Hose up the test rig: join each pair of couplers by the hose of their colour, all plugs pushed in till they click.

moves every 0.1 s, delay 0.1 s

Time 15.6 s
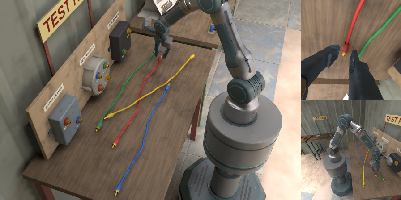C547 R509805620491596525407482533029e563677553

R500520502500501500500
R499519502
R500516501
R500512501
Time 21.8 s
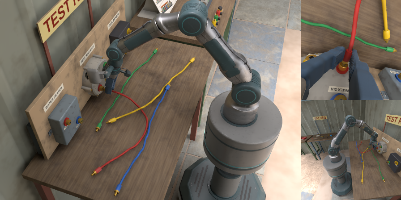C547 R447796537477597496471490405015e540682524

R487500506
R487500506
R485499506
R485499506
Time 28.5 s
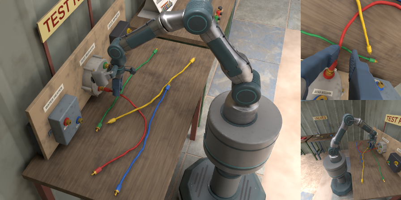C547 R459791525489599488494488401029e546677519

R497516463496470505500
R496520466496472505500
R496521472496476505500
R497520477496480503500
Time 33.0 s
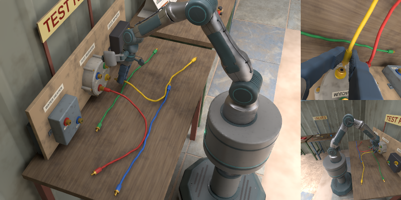C547 R460796554472594481470472409016e549678535

R499502500
hold
hold
R498501500
R495500501500499500500
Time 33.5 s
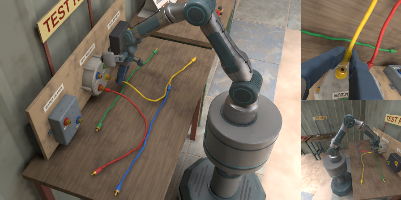C547 R459796554471594481471472409016e548679535

R494500501
R493500502
R493500502
R494500502
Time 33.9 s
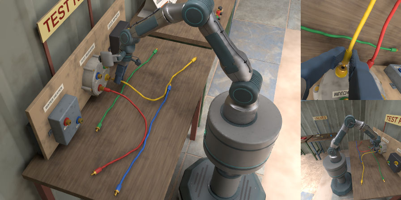C547 R456796555472594481471472408016e546680536

R495500501
R496500501
R497500501
hold
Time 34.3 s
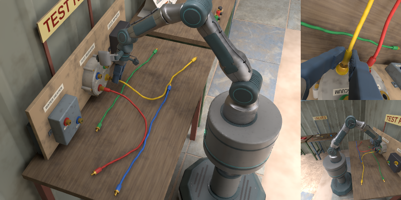C547 R454796556472594480471472408015e544682537

hold
R493500503
R489500504
R485500505
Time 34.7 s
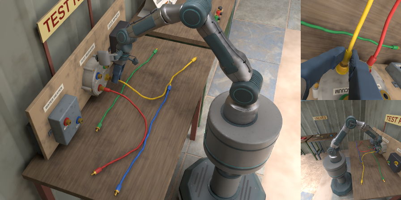C547 R453796556473594480471472408015e543683537

R484500506
R482500507
hold
R493500503
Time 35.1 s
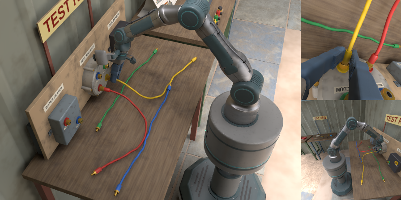C547 R452796557474594479471472409015e541685538

R499500501
R501500500
R502500499
R502500499501500501500
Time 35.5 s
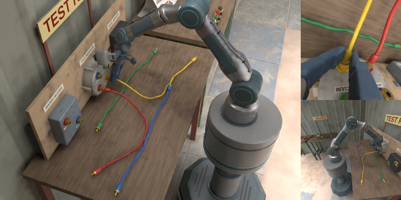C547 R452796557472594480471472408015e543683537

hold
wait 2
R502500499500500500514
hold
hold
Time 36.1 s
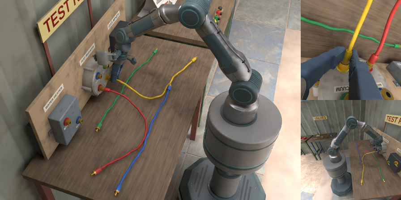C547 R452796557472594480472472408016e543683537

hold
R502500500
R506493496
R511484490
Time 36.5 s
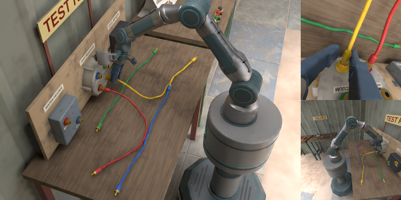C547 R452795556472594480472472408029e544682537

R517476474501499500500
R521476458501497499500
R517483444501492499500
R510493437501487498500
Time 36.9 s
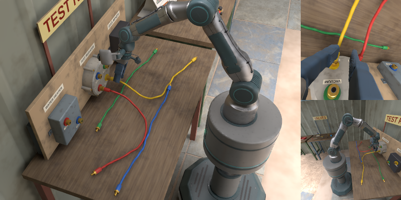C547 R459786544473594481474473407029e554673527

R503501433501483497500
R499504432501481497500
R497507432501480498500
R495509433501480498500
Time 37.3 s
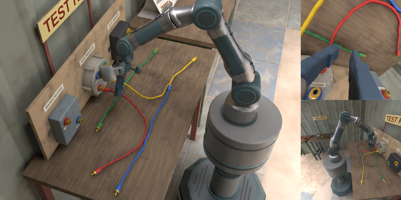C547 R460786515481596477497477403029e551673517

R493510433501480498500
R491511434501480498500
R490512435501480499500
R490513435501480499500
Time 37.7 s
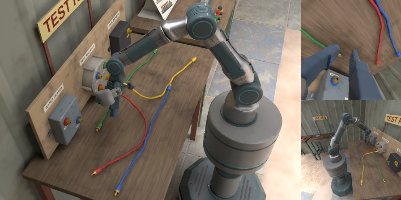C547 R457790487491597476525479405029e543679506

R489514436502481499500
R488515437502481499500
R487516439501482500500
R487517442501484500500
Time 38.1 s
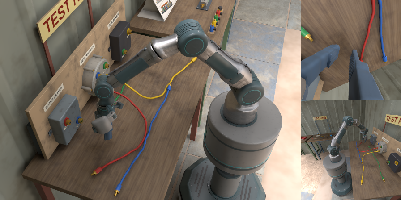C547 R452796460500598479550482415029e533690492

R489516450501489500500
R491515460500494500500
R494512474
R496510485
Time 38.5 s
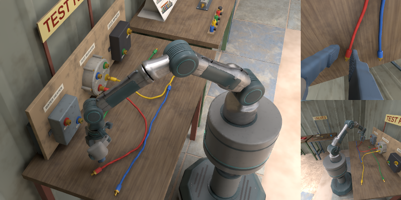C547 R447803440503598481562483423029e527700482

R499506494
hold
R501500501
hold
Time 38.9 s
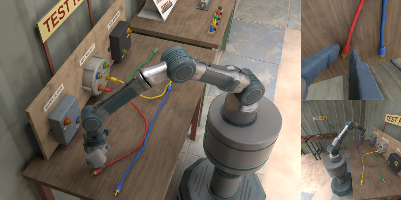C547 R446805437503598480561483423029e526702481

R501502501
R501507500
R502513498
R502517498500499501500
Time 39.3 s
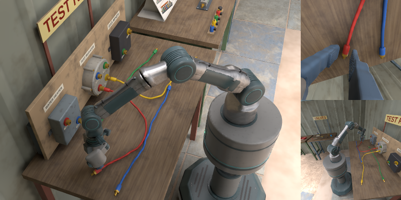C547 R446807437503598480561482423029e525703480

R501518498
R501515499
R501513499
R501509499
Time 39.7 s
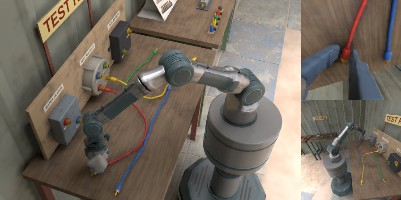C547 R446814436502598480562483424029e524706479

R502506499
R502503500500500500471
hold
hold
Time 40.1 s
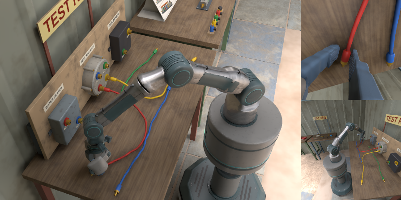C547 R446815436502598481562484423029e523706479

R502503499
hold
hold
hold
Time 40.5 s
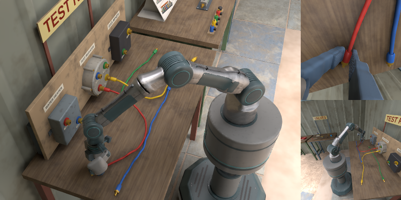C547 R446815436503598480562483423016e523707479

hold
R501493501
R500482503499502500500
R497470510499509500500
R495465517498517499500
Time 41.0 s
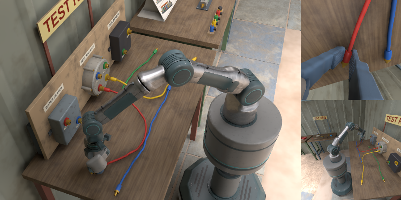C547 R445809437501598480558482420016e525703481

R492465522497524499500
R491467525497527499500
R491469526497528499500
R490469526498528500500
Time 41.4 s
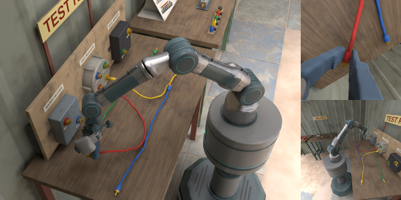C547 R441794447495597476524478406016e529695488

R489470526498528500500
R489471525498527501500
R488474524498525501500
R488477522498521501500
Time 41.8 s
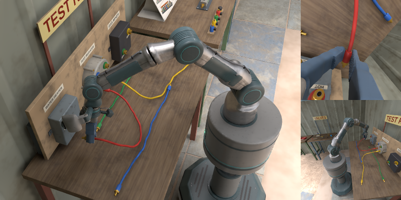C547 R436782458485596477486474404016e534688494

R485482519498516501500
R483486517499510501500
R486492512500505500500
R489497508
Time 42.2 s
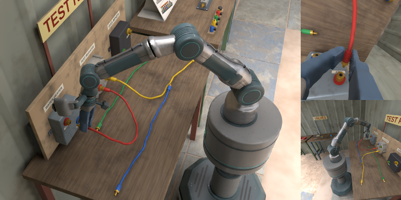C547 R429776465481596478470473409016e532689496

hold
R499500501
hold
hold
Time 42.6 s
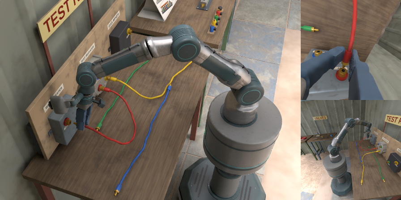C547 R427776465480596478470473409016e531690497

hold
hold
R499501501
R496501501
R495501501499500500500
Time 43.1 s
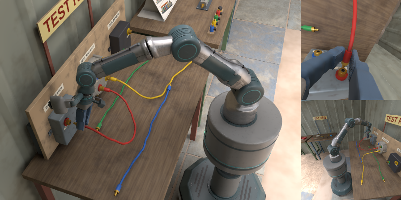C547 R426776465480596478470473409016e530691497

R495500501
R495500502
R495500503
R495500503
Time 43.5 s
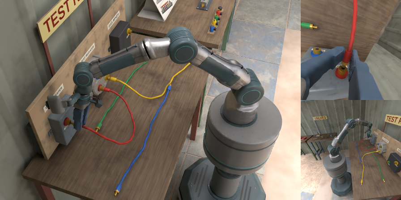C547 R423776466481595477470472409016e528694497

R496500503
R498500502
hold
hold
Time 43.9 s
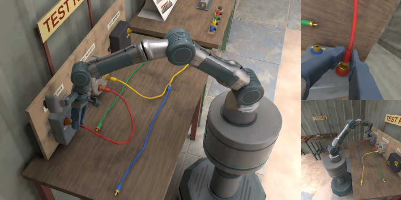C547 R422776466481595477470472409016e527695497

R495500503
R490500505
R487500506
R486500507
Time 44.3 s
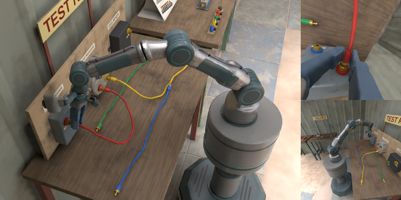C547 R421776467482596477469472409016e524698497

R486500507
hold
R494500503
R500500501
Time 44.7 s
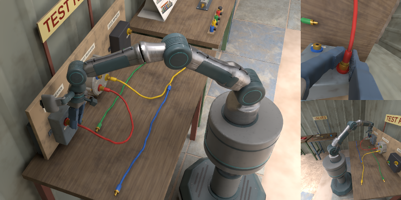C547 R420776467483596477469473409016e523699497

R503500500
hold
R503500501
hold
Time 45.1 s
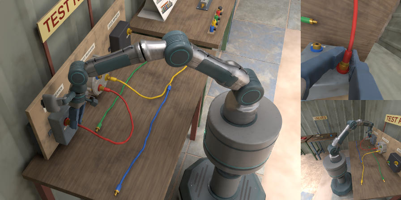C547 R420776467481595477470472409016e525697497

hold
R503500501501500500512
hold
R503500500500500500500
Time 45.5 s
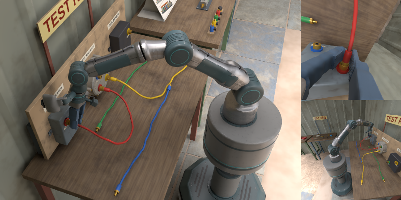C547 R420776467481596478470473409016e525697497

hold
R502500501
hold
R503494500
R506485498
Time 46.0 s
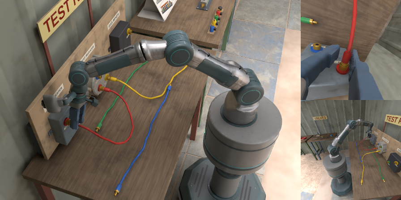C547 R420776467481596477470472409028e526696497

R515473492500497501500
R525463484501492501500
R534467476501485501500
R539484471502477501500
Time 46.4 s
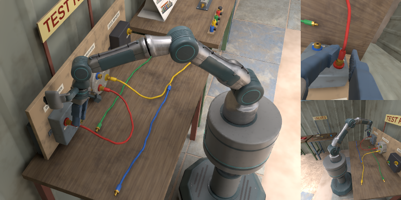C547 R427764462481595477478473406028e534688495

R539503470502471501500
R537514469502469501500
R534522469502469501500
R532526469501470502500
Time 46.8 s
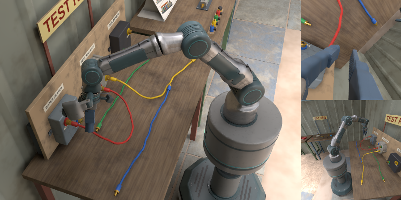C547 R443765449490596474518476405028e540683491

R530529470501470502500
R529530472501470502500
R527533472500470502500
R525534473500470502500
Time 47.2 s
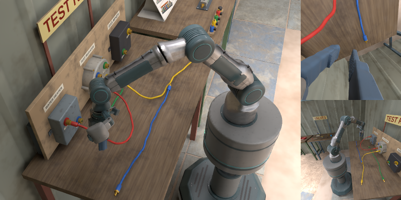C547 R455778436498596473559479422028e540685485

R524535473500470503500
R523535474499471503500
R521535477499476502500
R518534479499482501500
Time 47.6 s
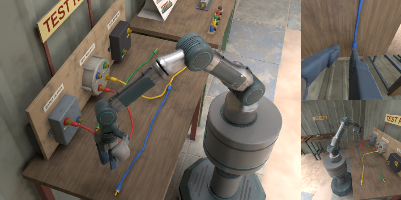C547 R465792424506596474587482454028e538690478

R514529484499489501500
R509521490
R505513496
R502506499500500500500
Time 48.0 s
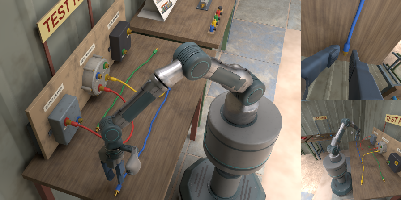C547 R469804418509596474592483466028e536693474

hold
hold
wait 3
R501499501
hold
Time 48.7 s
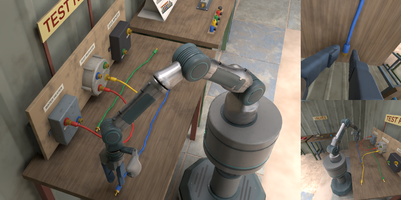C547 R469804418509596474592483466028e536693474

hold
hold
R502507499
R502514498
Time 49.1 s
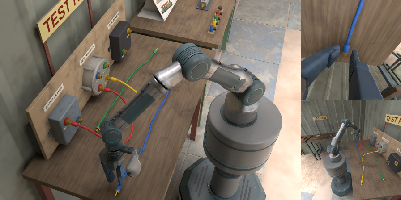C547 R469805418509596474592483466028e536694474

R502519497500499500500
R502519497
R502516498
R502513499
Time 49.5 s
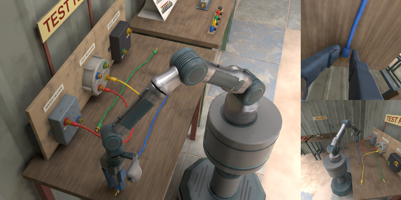C547 R470813417509596474593482467028e534697472

R501509500
R501506500
hold
hold
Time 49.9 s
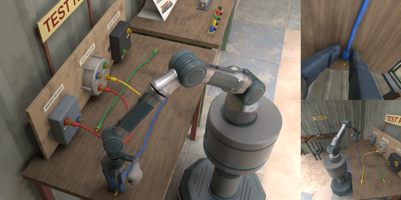C547 R470815417508596475593483467028e533698471

hold
R502503500500500499472
hold
hold
hold
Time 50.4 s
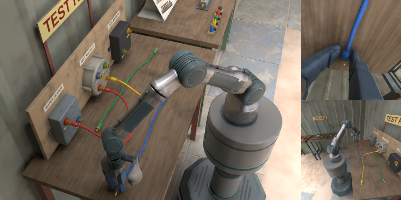C547 R470815417509596475593483467021e533699471

hold
hold
hold
hold
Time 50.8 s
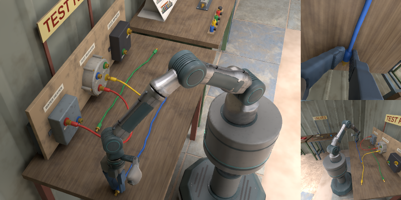C547 R470815417509596475593482467016e533699471

R502492501
R502480503
R502461509500504501500
R503449515500510500500
R503445521500518500500
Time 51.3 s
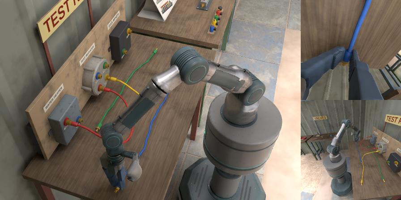C547 R470804419508596474591483463016e539690475

R502449526500525499500
R500455533500529499500
R499461539500530500500
R496471546500529500500
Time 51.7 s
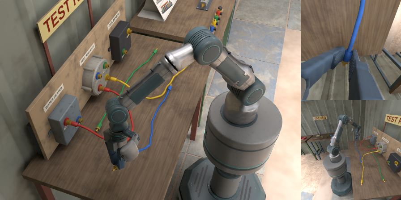C547 R470783431498596473571482432016e550677486

R493480551500529500500
R487493553500529500500
R482503552500530500500
R477512550500530500500
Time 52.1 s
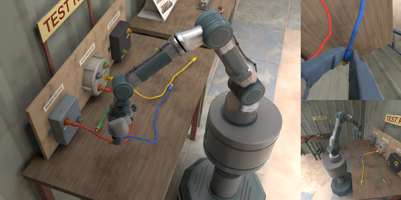C547 R466776452487596475536481409016e555672495

R474518547501529500500
R469523543501529501500
R466525538501529501500
R464526533501525501500
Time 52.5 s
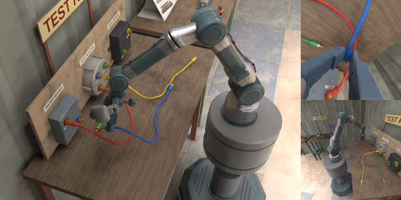C547 R453784471478596482494481402015e548676499

R464526528501520501500
R468522521500512501500
R473517515
R480512509
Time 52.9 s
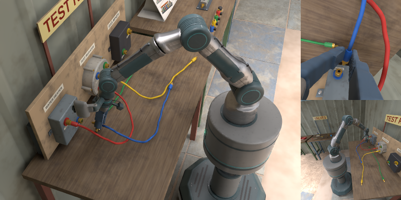C547 R439793482475596488470481407015e536685501

R487508506
R494504503
R499501501
hold
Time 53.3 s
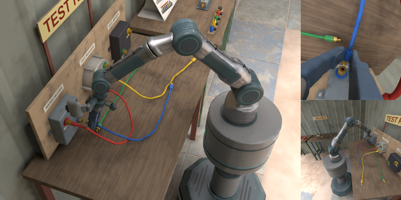C547 R434796484474596488470481407015e533687502

hold
hold
R499499501
R496498502
R494498503
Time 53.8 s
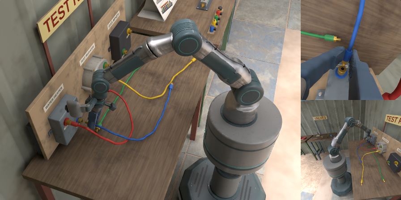C547 R433796484474596489470481406015e533688502

R494499503500499501500
R494500502
R495500502
R495500503
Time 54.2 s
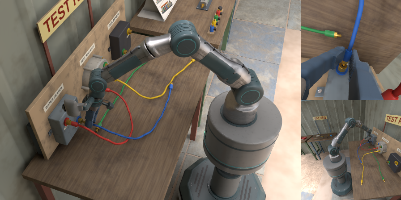C547 R430796485474596488471481406015e531690502

R496500503
R497500502
hold
hold
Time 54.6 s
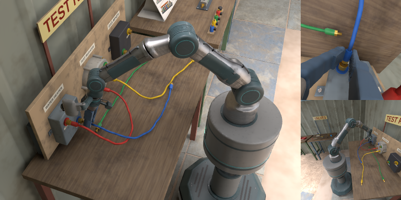C547 R429796485474596488471481406015e530691502

R494500503
R489500505
R485499506
R484499507
